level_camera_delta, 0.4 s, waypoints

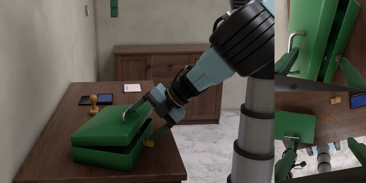R -73 43 955, 0 100 0, -5 0 100, 110. L 11 351 776, -69 69 23, 66 72 -21, 87. Camera 1287, 0 31 95, 100 1 0

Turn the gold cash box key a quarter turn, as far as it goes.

R499500500 L504512508502500508501
